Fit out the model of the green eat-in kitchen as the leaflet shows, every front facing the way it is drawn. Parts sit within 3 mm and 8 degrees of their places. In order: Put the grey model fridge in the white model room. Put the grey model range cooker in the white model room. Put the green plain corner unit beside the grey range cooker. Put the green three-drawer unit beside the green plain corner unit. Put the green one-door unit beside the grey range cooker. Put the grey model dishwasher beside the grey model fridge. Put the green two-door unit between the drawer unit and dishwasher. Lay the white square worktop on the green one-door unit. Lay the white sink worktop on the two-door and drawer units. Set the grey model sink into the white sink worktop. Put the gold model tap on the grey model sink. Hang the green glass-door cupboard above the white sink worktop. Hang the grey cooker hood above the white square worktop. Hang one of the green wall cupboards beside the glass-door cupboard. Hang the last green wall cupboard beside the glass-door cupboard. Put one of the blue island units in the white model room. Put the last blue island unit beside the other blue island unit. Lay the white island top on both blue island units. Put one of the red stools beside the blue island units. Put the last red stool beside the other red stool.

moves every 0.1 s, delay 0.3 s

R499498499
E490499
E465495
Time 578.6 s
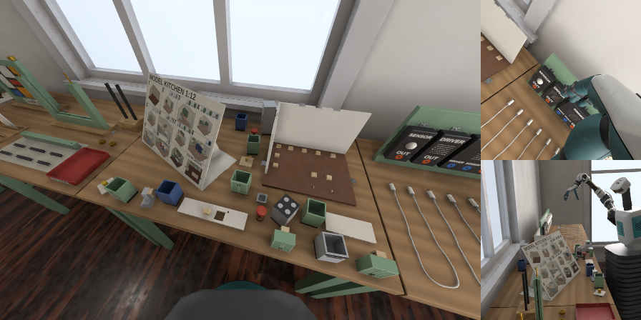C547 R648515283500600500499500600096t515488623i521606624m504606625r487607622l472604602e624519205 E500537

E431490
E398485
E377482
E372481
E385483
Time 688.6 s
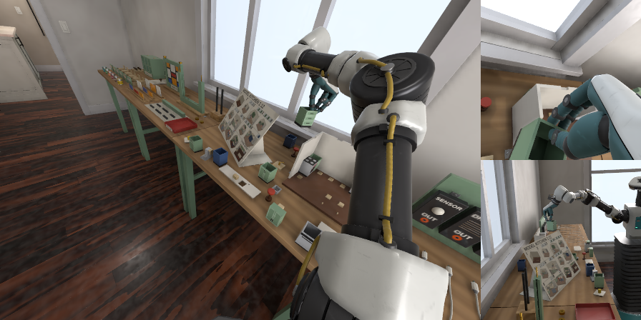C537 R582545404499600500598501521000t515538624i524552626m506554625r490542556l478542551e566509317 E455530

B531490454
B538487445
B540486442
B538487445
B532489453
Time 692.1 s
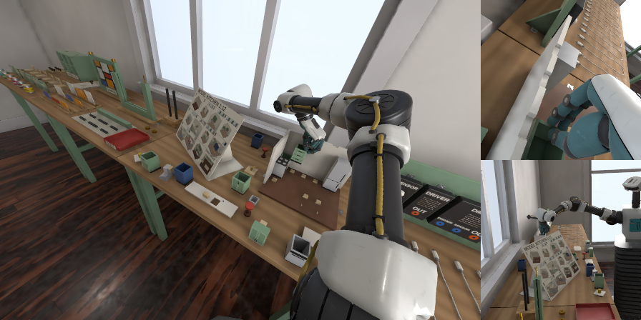C537 R585584389503600504581500442000t515538624i524552626m506554625r490543556l478542551e573522321 E455530

R502523499
R502519499
R502511498
hold
hold
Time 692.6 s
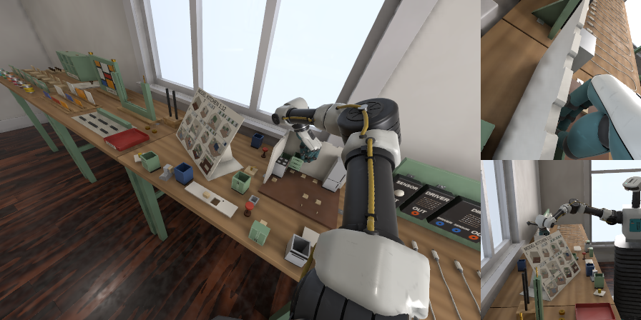C537 R586595390503600504581500442000t515538624i524552626m506554625r490543556l478542551e573527323 E455530

hold
hold
R500500501499500501500
R499502504498499501500
R499503504
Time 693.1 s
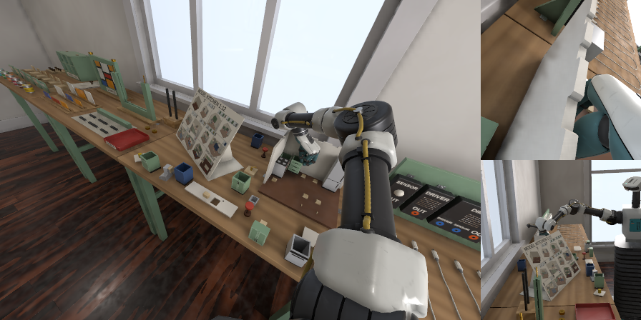C537 R587599390503600504581500442000t515538624i524552626m506554625r490543556l478542551e572528323 E455530

R499503501
R500504498
R501504497
R500504497
R500504497
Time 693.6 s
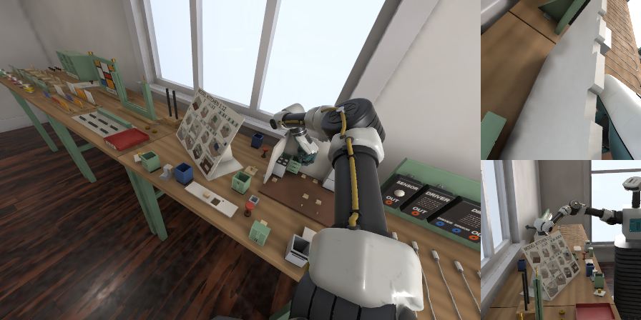C537 R587601392502600502582500443000t515538624i524552626m506554625r490543556l478542551e567528326 E455530

hold
hold
hold
hold
Rt502507498i499496499m500497499
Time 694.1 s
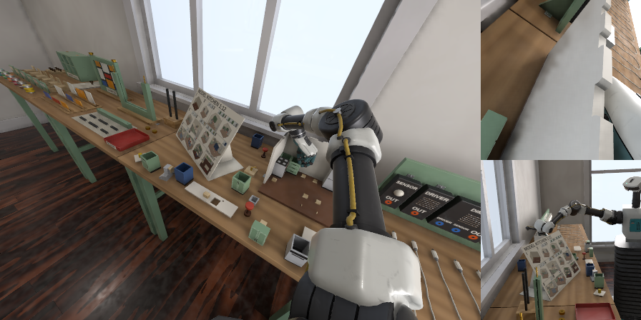C537 R587603392502600502582500443000t515538624i524552626m506554625r490543556l478542551e566529327 E455530

Rt501502499i500499499m500499499
Rt500499500i500501500m500501500
Rt500497500i500503500m500503500
Rt500495500i500505500m500505500
R500498497t500494500i500509500m500506500r500500503l501498502
Rt500497500i500507500r500499503l501497503
Ri500503500r500498507l500498505
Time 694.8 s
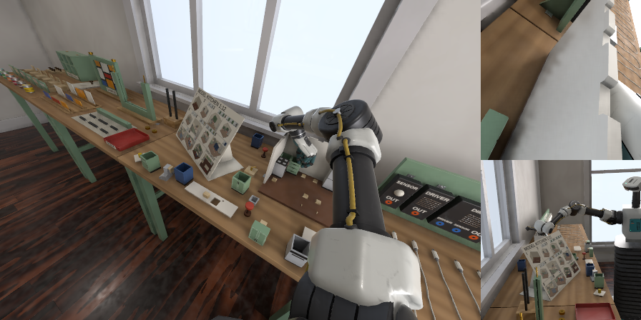C537 R587603392502600502582500443004t515536624i524554626m507556625r490543556l478542551e566529326 E455530

R500496497t500501500r500499504
R500490497l500500502
R500482497r500500502l501500502
R499472497
R497464496r500500502
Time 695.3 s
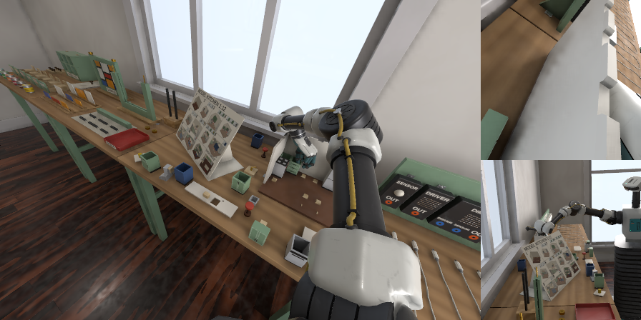C537 R587603392502600502582500443014t515532624i524561626m507561625r490541562l478539556e566529326 E455530

R495455496500499500500r500500502l500500502
R493449497499497500500
R490447504497493500500
R486450510495488500500r500499501
R477461507494484500500
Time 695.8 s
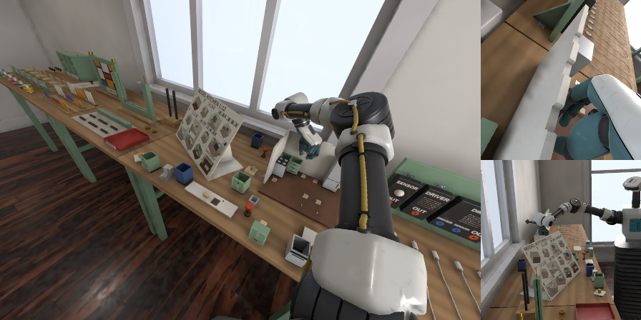C537 R585588391502600502582500443014t515532624i524561626m507561625r490541565l479539559e568524324 E455530

R470474497494483499500
R469489482495485499500
R471501470496488499500
R472510461497490500500
R472515457497491500500
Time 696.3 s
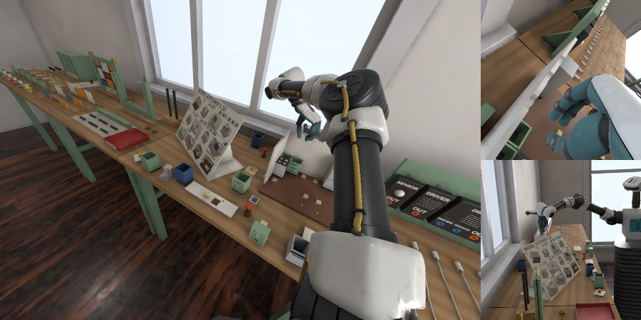C537 R576570393503600494593495463014t515532624i524561626m507561625r490540566l479539560e559516323 E455530

R472517454497492500500
R472518454497493500500
R474517457497494500500
R476516459497495499500
R477515460497495499500
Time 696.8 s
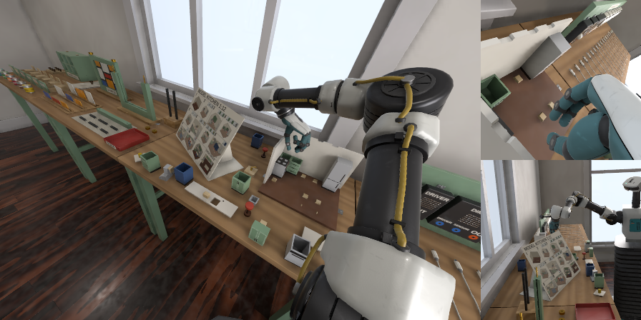C537 R562576374505599490598493479014t515532624i524561626m507561625r490540566l479539560e573512315 E455530

R476513460497495500500
R477509465498496500500
R479505471498497500500
R487502482499498500500
R494500492
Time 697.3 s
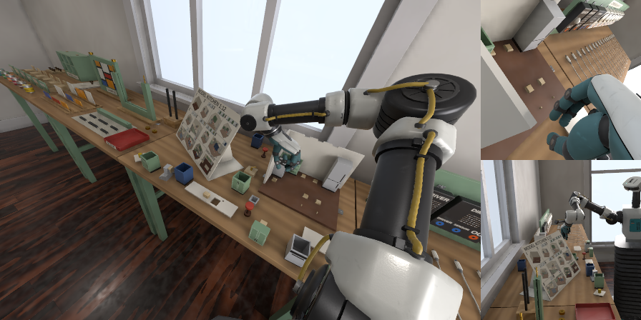C537 R550583355508599487599491489014t515532624i524561626m507561625r490540566l479539560e579513313 E455530

hold
hold
hold
hold
hold
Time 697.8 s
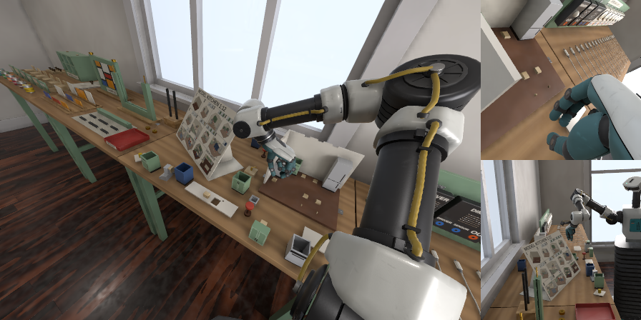C537 R546585350509599486599490491014t515532624i524561626m507561625r490540566l479539560e575507312 E455530

R499498500
hold
R499498500
hold
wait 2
B501499503
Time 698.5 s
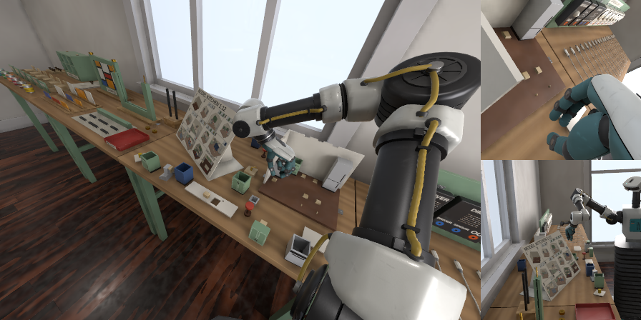C537 R546585350508599486599490491014t515532624i524561626m507561625r490540566l479539560e574507312 E455530

B502497510
B504495522
B507492534
B510489546
B511486556
B513484564
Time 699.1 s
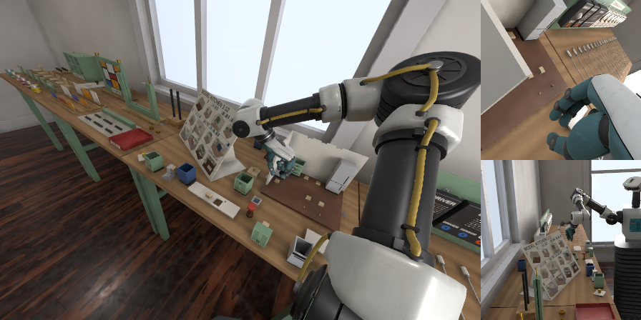C537 R546585350508599486599490491014t515532624i524561626m507561625r490540566l479539560e574507312 E455530

B515482571
B517481577
B517481580
B517481581
B517481582
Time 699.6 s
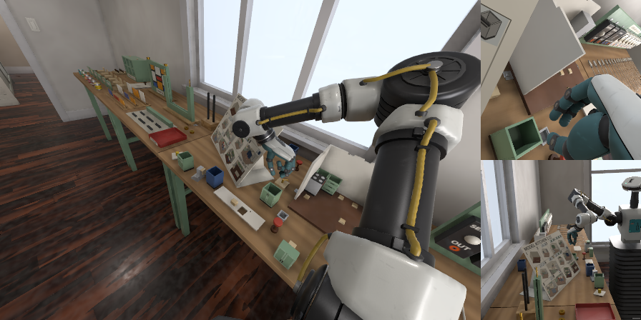C537 R546585350508599486599490491014t515532624i524561626m507561625r490540566l479539560e573507312 E455530

B517481580
B516482576
B515483570
B513485563
B511487554
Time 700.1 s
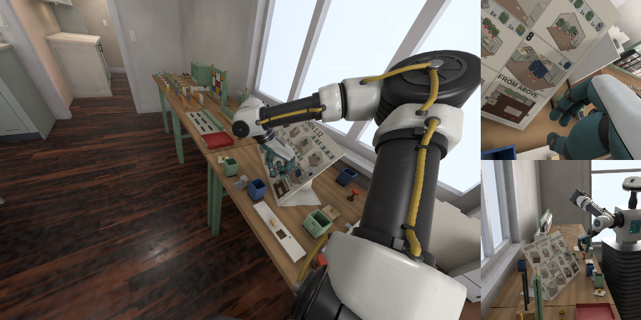C537 R546585350508599486599490491014t515532624i524561626m507561625r490540566l479539560e573506311 E455530

B509489543
B507492533
B504495521
hold
hold
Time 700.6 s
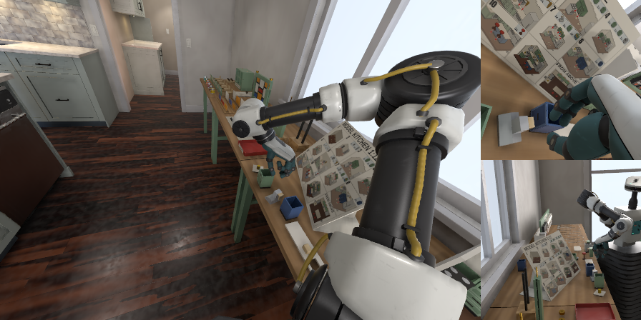C537 R546585350509599486599490491014t515532624i524561626m507561625r490540566l479539560e574507311 E455530

hold
hold
hold
hold
hold
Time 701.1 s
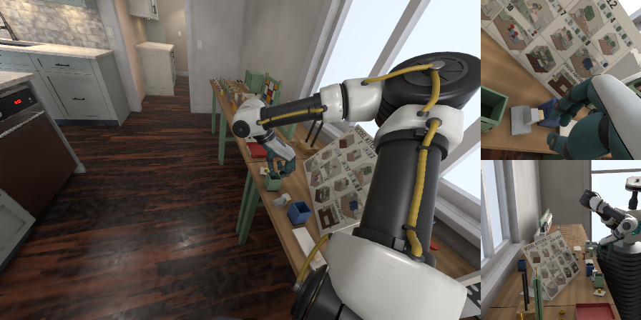C537 R546585350508599486599490491014t515532624i524561626m507561625r490540566l479539560e574507312 E455530

hold
R500503512499496499500t500498500i500502500m500502500
R500508527498492499500
R499513540496488498500
R499515542496485497500
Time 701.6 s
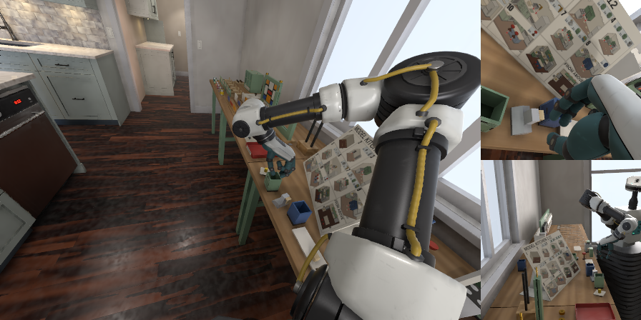C537 R546585350508599486599490492014t515532624i524561626m507562625r490540566l479539560e574507312 E455530

R499517532496486497500
R499518518498489498500
R499512506
R499504501500498500500
hold
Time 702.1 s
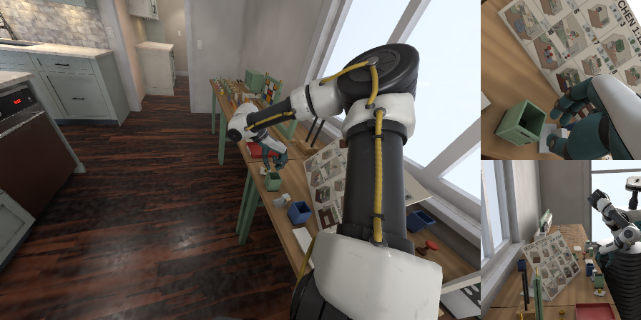C537 R546593367516597481598486512018t515530624i524563626m507563625r490540566l479539560e560507317 E455530

hold
hold
hold
R501498498
hold
R501498498
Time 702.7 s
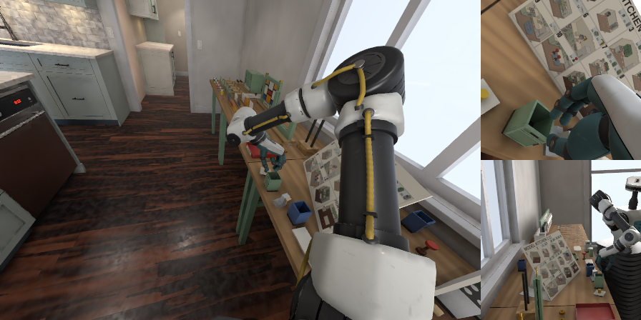C537 R546595368517597481598486515018t515530624i524563626m507563625r490540566l479539560e558508319 E455530

hold
hold
R500508499
R500517499
R500522499
R500520499
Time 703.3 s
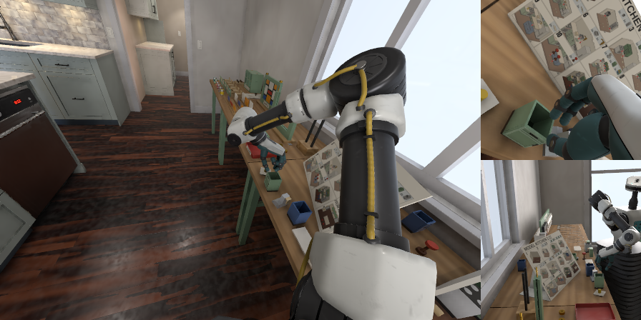C537 R546595368517597481598486515018t515530624i524563626m507563625r490540566l479539560e558508319 E455530

R500516499
R500512498
hold
R500501498
hold
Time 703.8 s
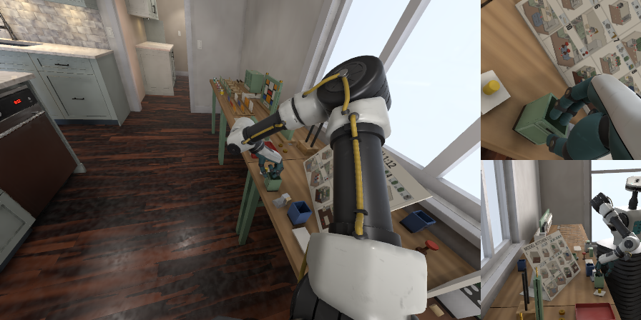C537 R546605368517597481598486515018t515530624i524563626m507563625r490540566l479539560e555512322 E455530

R500498499
hold
Rt500505500i499494500m500495500
hold
Ri500494500m500495500
Rt500504500i500494500m500495500
Ri500494500m500495500
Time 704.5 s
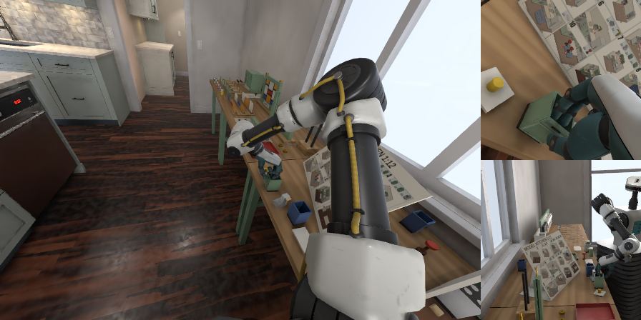C537 R546606368517597481598486515012t515533624i524560626m507561625r490540566l479539560e555512323 E455530

Rt500504500i500495499m500495500
Rt500501500i500498499m500497500
Rt501504499i499497499m500499499r500500499
Rt501509497i499495499m499497498r500500497l501500498
Rt501510496i499495498m499496497
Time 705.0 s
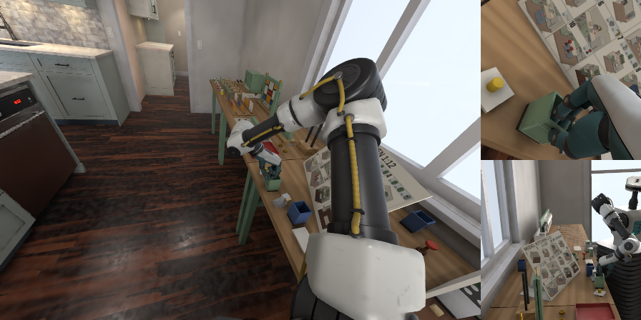C537 R546606368517597481598486515001t515537625i524552626m507554626r490540566l479539560e555512323 E455530

R500493498500499500500t501511497i499494498m499495498r500500497l501501497
R500485498500497500500t501510497i498494498m500495498r500500497
R500472500501492500500r500500497l501500497
R501461502501485500500r500500497l500500498
R501452505500478500500
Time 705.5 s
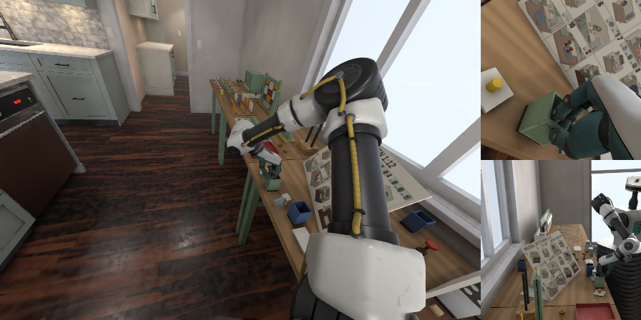C537 R546605368517597481598486516000t515538624i524552626m506554625r490540563l479539557e555512322 E455530

R501447509500471500500r500501497l500500498
R500445513500468500500
R500445515500466500500l500501498
R501444516500466499500
R501445517501466499500r499501499l500501499
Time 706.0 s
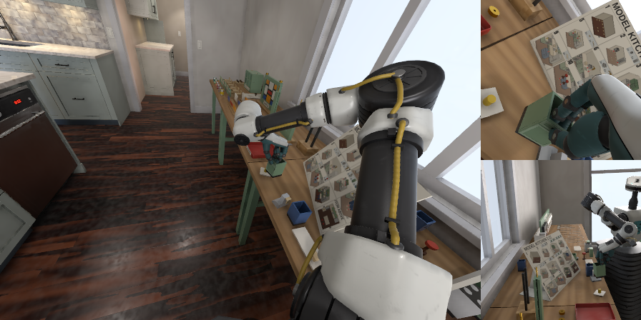C537 R546585371521597488587487547000t515538624i524552626m507554625r490540558l479540553e570510316 E455530

R501446517501468500500
R501448517500472500500
R501452515500477500500r500501499l500501499
R501458512500483500500
R500470507501489500500
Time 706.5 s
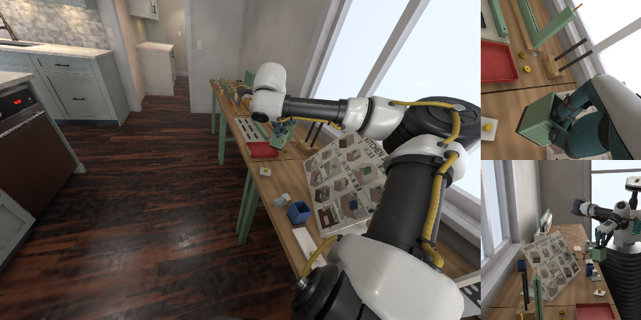C537 R547560380524597501550486586000t515538624i524552626m507554625r490541557l478541552e588520310 E455530

R500483503
hold
hold
hold
B499501500
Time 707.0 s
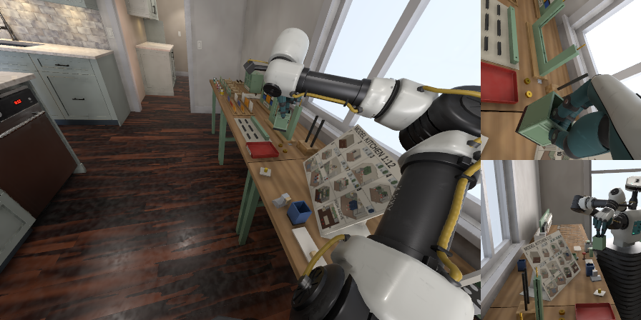C537 R547546386524597507531486594000t515538624i524552626m507554625r490542556l478542551e590514305 E455530

B495505496
B487512490
B478521483
B469530477
B462537471
